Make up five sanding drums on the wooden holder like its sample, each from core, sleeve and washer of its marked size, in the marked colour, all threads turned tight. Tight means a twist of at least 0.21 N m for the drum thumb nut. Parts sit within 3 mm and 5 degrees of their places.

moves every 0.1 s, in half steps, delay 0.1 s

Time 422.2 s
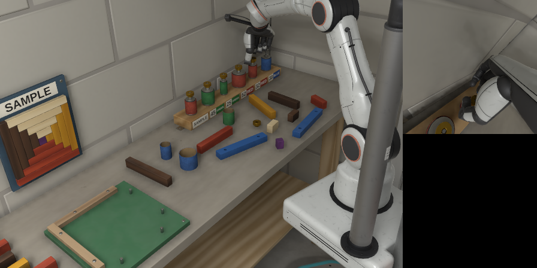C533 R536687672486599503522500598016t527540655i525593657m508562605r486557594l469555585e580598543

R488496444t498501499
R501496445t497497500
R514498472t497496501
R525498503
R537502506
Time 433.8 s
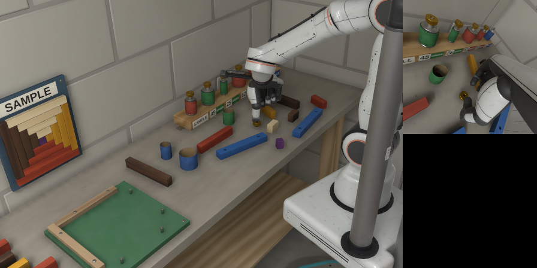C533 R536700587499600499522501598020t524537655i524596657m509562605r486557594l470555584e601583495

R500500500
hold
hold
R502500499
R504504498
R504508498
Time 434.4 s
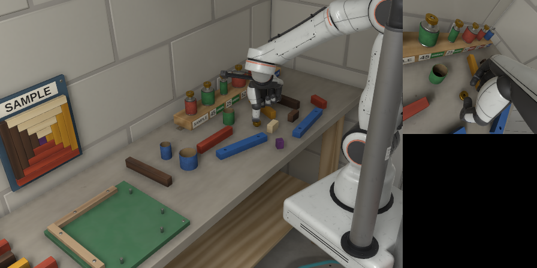C533 R536701587499600499522501598020t524537655i524596657m509562605r486557594l470555584e601583495

R503508501
R503508501502502499500
R502510499
R501510497
R502510499
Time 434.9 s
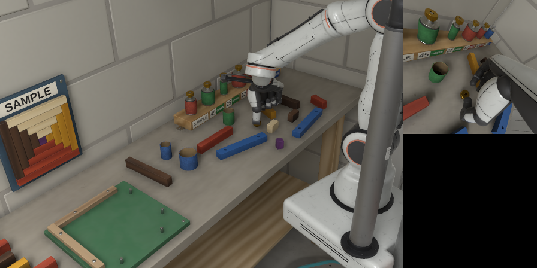C533 R536703587499600500523500597020t524537655i524596657m509562605r486557594l470555584e599583496

R502510499
R502510499
R500510500
R500510500
R500510500
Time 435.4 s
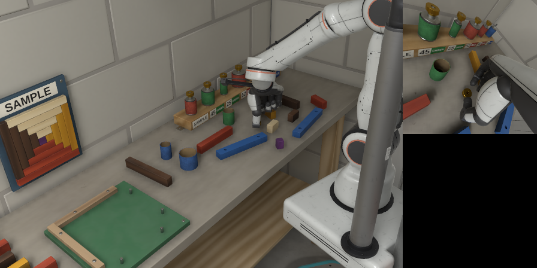C533 R536706587499600500523500597020t524537655i524596657m509562605r486557594l470555584e598583497

R502508499
R503508501
R503510501
R500510500
R500508500
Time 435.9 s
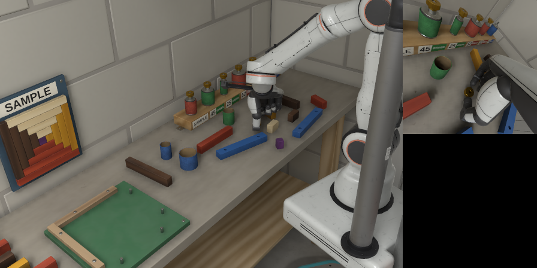C533 R536709587499600500523500597020t524537655i524596657m509562605r486557594l470555584e596583499

R502510499
R502510499
R502510499
R502498499
hold
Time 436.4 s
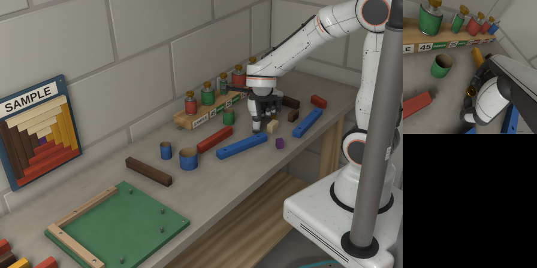C533 R536711587499600500522500597020t524537655i524595656m509562605r486557594l470555584e595583500

hold
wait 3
R500500500t501504500i500497500
Rt501506500i501495500
hold
Ri500495500
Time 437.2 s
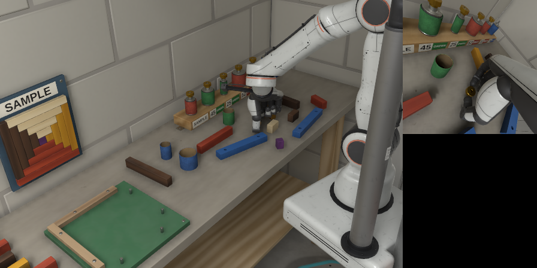C533 R536711587499600500523500597016t524541655i524594656m509562605r486557594l470555584e595583500

Ri500495500
Rt499498500i500495500
Rt500499499i500499499
Rt500503498i500497498m500500496r500501497l500501497
R502502499t501507497i501495497m500499495r500500496l501500496
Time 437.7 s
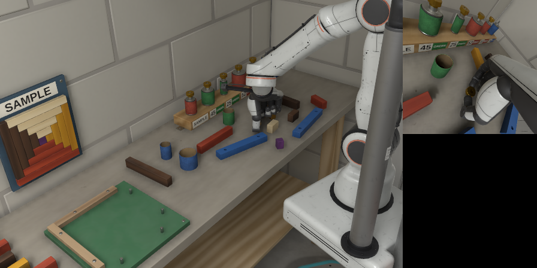C533 R536711587499600500523500597013t524541655i525588657m509562605r486557594l470555584e595583500

Rr500500496l501501496
R500502500t501507498i501493498m500500495r500500496l501501496
Rm500500495r500500496
R502502499r500500496l500501497
Rm500500496r500501496l500501497
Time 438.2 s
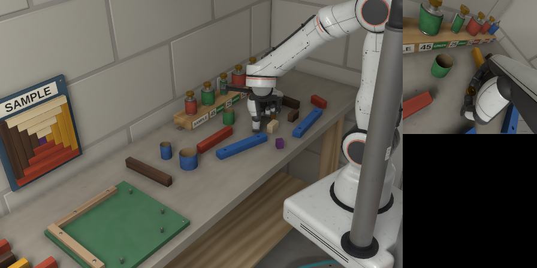C533 R536711587499600500523500597010t525543654i525587656m509561598r486557588l470557578e595583500

Rm500500496r500501496l500501497
hold
R502502499m500501496r499501496l500501497
hold
hold
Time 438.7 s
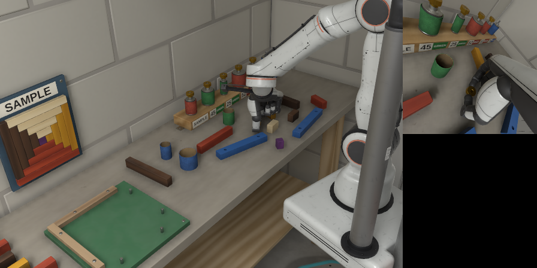C533 R536711587499600500522500597010t525543654i525587656m509561592r486558582l470558574e595583500

Rm500502499r500502499l500501499
hold
hold
R502492499
R502484499
R501476502
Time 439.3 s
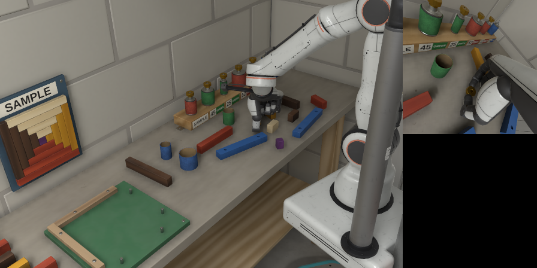C533 R536710587499600500523500597011t525544654i525587656m509564589r486560580l469560572e595583499

R502470506t500504499i500496498m500500499r499501499
R505464517t500502500i500498499m499500500r499501500
R508462529m500499502r500500501l501499501
R512458549r500500502l501499502
R516456569m500499502l501499502
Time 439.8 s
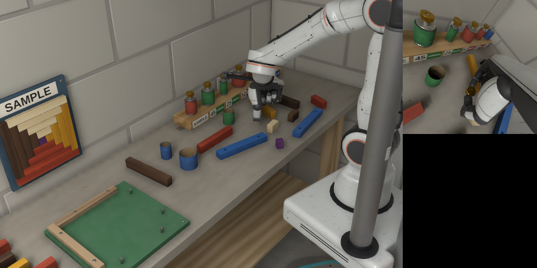C533 R537702591499600500523500597012t525543655i525588656m509563590r486560580l469559573e598583497

R523458590t500503499
R524460605t500504498i500496498
R528462612502500499500t501505498i501495498m500501499r500500499l500500499
R528466614t501506498m500501498r500501498
R528468614i501494498
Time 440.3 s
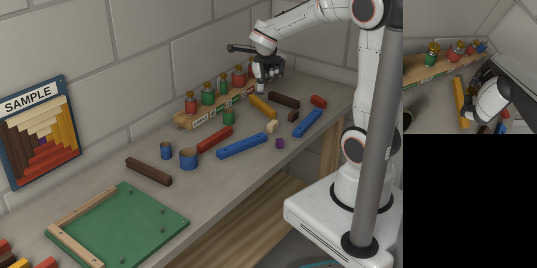C533 R543691619499600499522502598011t525543654i525588656m509563591r486560581l469559574e593583505

R528468614t500507498l501501499
R527468617i501493497
R528468614t500508498i501492497
R528468614
R528470612
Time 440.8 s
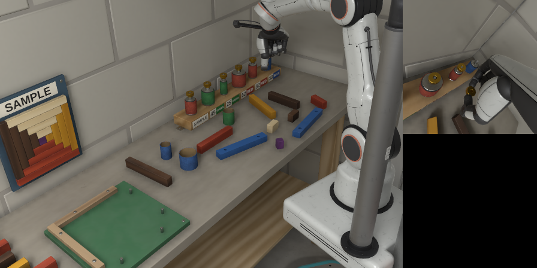C533 R551682651500600498522502598010t525544654i525587656m509564590r486561580l469560572e587588524

R526474608
R525480600
R520488583
R514496564
R511504547
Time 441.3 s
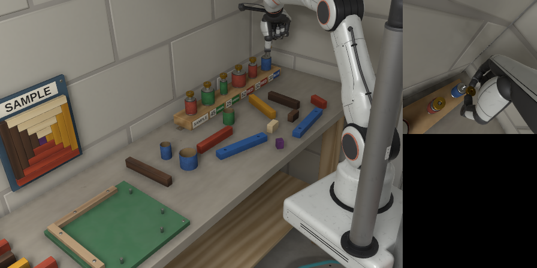C533 R557678677500600498522502598010t525544655i525587657m509564589r486561580l469560572e584599545

R507512527
R502508510
R500500500502500499500
R499498498
hold
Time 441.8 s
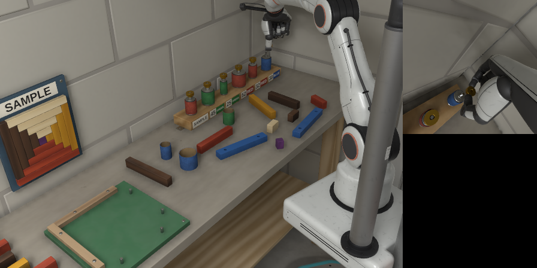C533 R558679683500600499522501598010t525544655i525587657m509564589r486561580l469560572e584603551

hold
R496500495
R491500495
R490500496
R491500495
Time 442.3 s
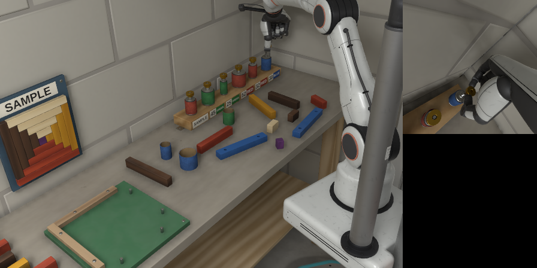C533 R557680683500600499522501597010t525544655i525587657m509564589r486561580l469560572e583603551

R494504496
R497506497
R499508498
R501508497
R501508497
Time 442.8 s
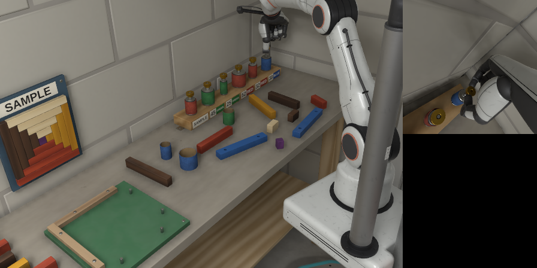C533 R556682682500600499522501598010t525544655i525587657m509564589r486561580l469560572e583603551

R501508497
R501512497
R501514497
R501498497500500500500
hold
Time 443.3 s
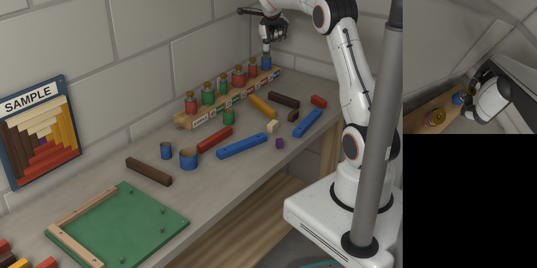C533 R556683682500600500522500598010t525544654i525587656m509564589r486561580l469560572e583603551

hold
hold
hold
hold
hold
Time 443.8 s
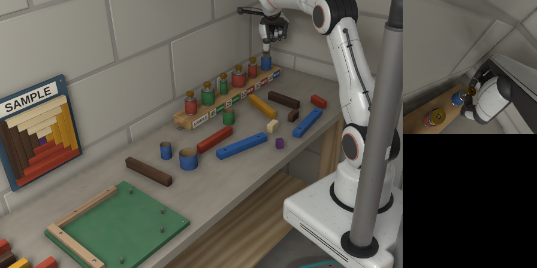C533 R556682682500600500522500598010t525544654i525587657m509564589r486561580l469560572e583603551

R501504497
R498506496501500497500
R498508496
R500512496501500497500
R502506499504500498500
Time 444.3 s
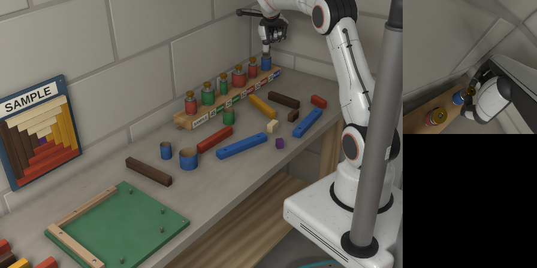C533 R556684682501600500522500598010t525544655i525587657m509564589r486561580l469560572e582603551

R501500497504500498500
R501504497
R501506497
hold
hold
R501498497500500500500
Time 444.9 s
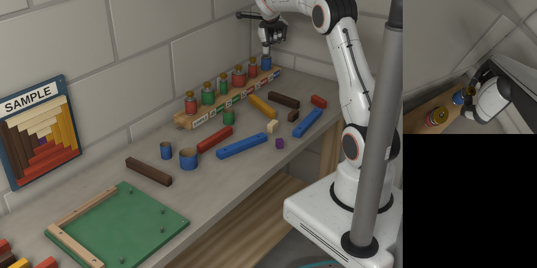C533 R556685682502600502522498598010t525544654i525587656m509564589r486561580l469560572e582603550

hold
hold
hold
R501498497
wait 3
Rt500506498i501493497
Rt500502499i500497499
Rt500499500i500501500
Rt500499500
Rt500498500i500501500r501500500l499500500
Rt500498500i500502500
Rt500497500i500503500
Rt500498500
Rt500499500i500502500m500499502r499499502l501499502
Rm500499508r499498506l501498505
Rm500499508r499498505l502497507
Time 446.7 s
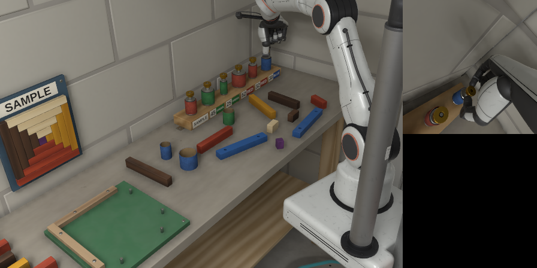C533 R556685682502600502522498598017t525540655i525592657m509563591r486561581l468559574e582603550

Rm500500509r500496506l501499504
Rm500500508r500497505l501497505
Rm500499507r500497505l501498504
Rr500500503
Rr500500503l501500502
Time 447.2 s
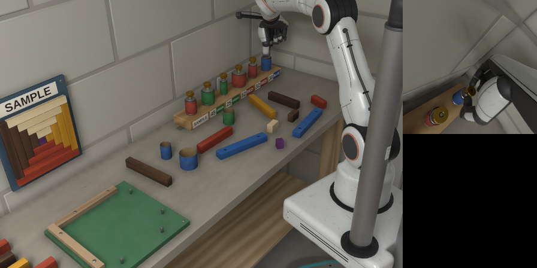C533 R556685682502600502522498598016t525540655i525593657m509562604r486556591l470555582e582603550

Rr500501502l500501502
Rr500501502
R501496497
hold
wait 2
R524502496498500501500
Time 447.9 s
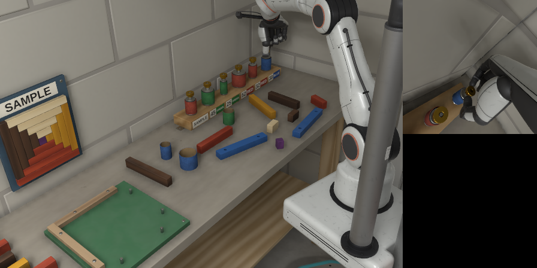C533 R556684682502600502522498598016t525540655i525593657m509561605r486557593l470556584e582603550

R544506497494500500500
R537504515
R509500533
R488500518
R476498495t500501500
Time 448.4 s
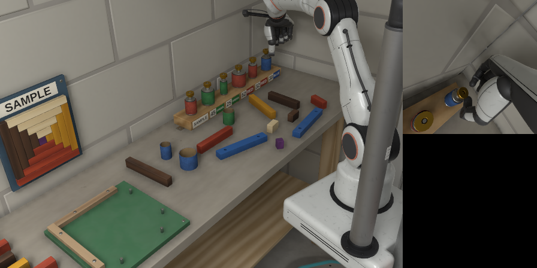C533 R562686686502600499522501598018t523538655i525593657m509561605r486557593l470556584e584605553

R464496491
R457498501t504503500
R463500515t507505499
R474498522t507509498
R480498498t504510498
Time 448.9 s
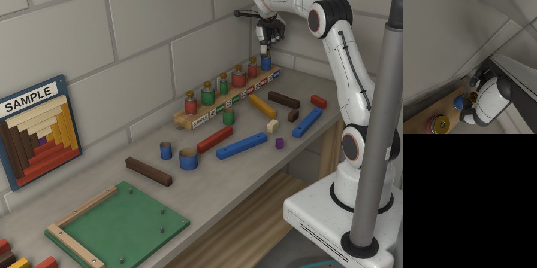C533 R553686687502600499522500598021t525535656i525593657m509561605r486557593l470556584e581607555

R479496465t501508498
R486496447t499502499
R501496445t498498500
R516498471t498496501
R525500503t498497501i499499499
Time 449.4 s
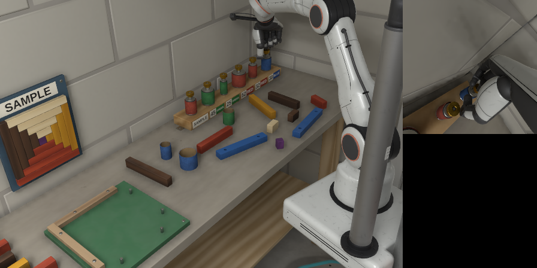C533 R550685678502600500522499598014t526543654i525595658m509561605r486557593l470556584e580602549

R539502505
R546500491
R539500475i500494498
R523500473i501492498
R520498500i501492498
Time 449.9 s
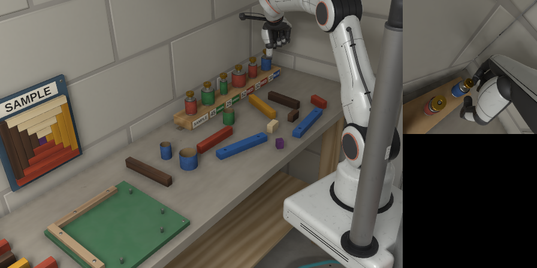C533 R559686676502600499522500598018t524540655i524597657m509561605r486557593l470556584e584600547

R523500534i500493498
R515500552i500498499
R501500549i500501501
R485498521i499503501
R476498495i500502501
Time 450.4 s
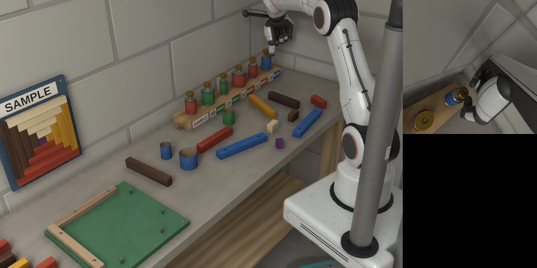C533 R562686686502600498522501598016t522539655i525591656m509561605r486557593l470556584e584605553

R466496492t503501500
R460498502t505502500
R466498517t507505499
R474498522t507508498
R480498498t504510497
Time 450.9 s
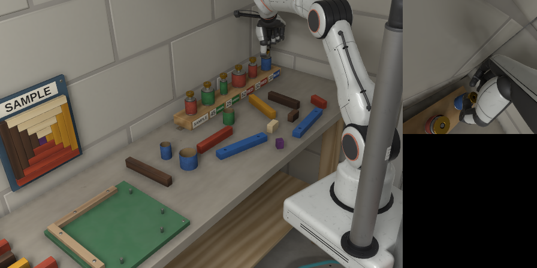C533 R553686687502600499522500598021t525535656i525593657m509561605r486557593l470556584e581608555

R477496466t501508497
R486494445t499502499
R501496445t497498501
R517498473
R525500503t498497501
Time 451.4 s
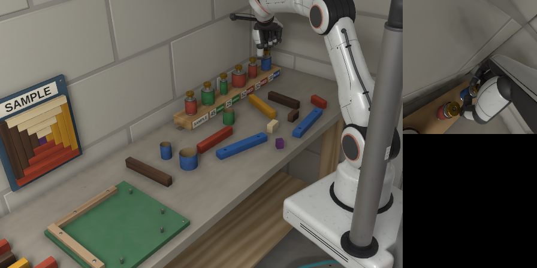C533 R550685678502600500522499598015t525542654i525595657m509561605r486557593l470556584e580602549

R540502503t499499500
R548500491i499497499
R540502477i499494498
R524502475i500491497
R520498500i500492497
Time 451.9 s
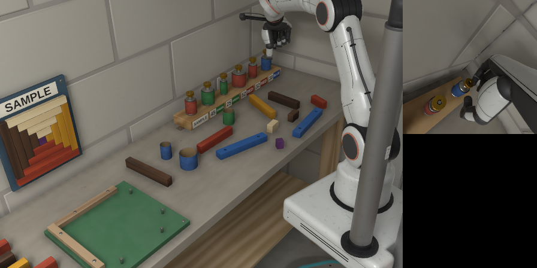C533 R559686676502600499522500598017t524540655i524596657m509561605r486557593l470556584e584600547

R522500532i500494498
R515500552i500498499
R502500551i499502501
R486498523
R476498495i500502501
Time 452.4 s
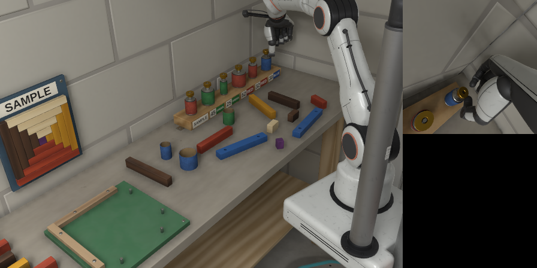C533 R562686686502600498522501598016t522539655i524592656m509561605r486557593l470556584e584605553

R464496491t503501500i500501500
R459496500t505501500
R471498503t507504499
Rt507508498
Rt504508498
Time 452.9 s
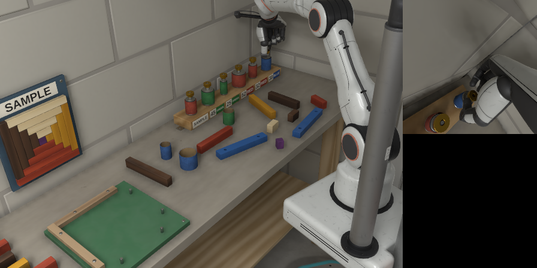C533 R554686685502600499522500598020t525536656i524593656m509561605r486557593l470556584e581607554

Rt502508498
hold
R500496506t499507498
R496496517
R488496514t498507498
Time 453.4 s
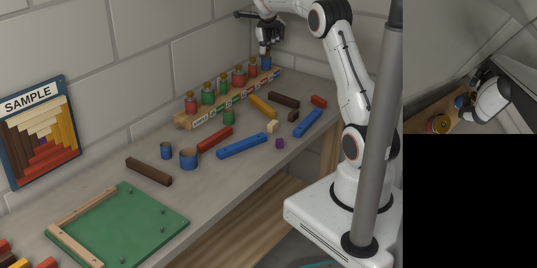C533 R554686686502600499522500598017t528539655i524593656m509561605r486557593l470556584e581607554

R481496486t497507498
R480496458
R491496443t498499500
R506498452t499495501
R519500483
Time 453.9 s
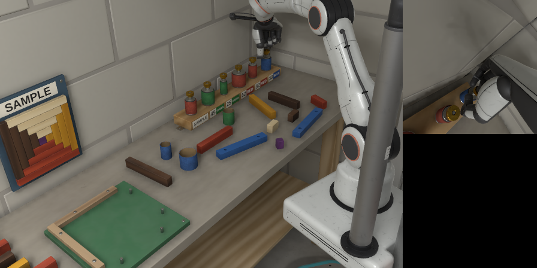C533 R550686679502600500522500598011t524545653i524593656m509561605r486557593l470556584e580604550

R529500503
R541500500i499497500
R547500487
R537502474i500492498
R522502480i501491497
